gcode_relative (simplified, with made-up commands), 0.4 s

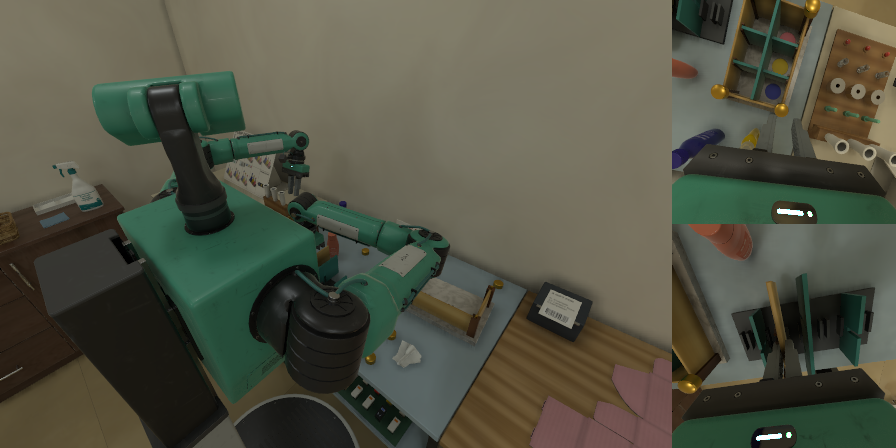R 375 172 103, -1 0 -100, 1 -100 0, 5. L 560 470 183, -31 -3 -95, -9 100 0, 24. Base. Camera -91 -458 772, 57 60 -56, 70 -71 -6

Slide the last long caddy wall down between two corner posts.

T1 G91 G1 X13.3 Y-19.1 Z65.7 A0.0 B-0.1 C5.0 S0.0
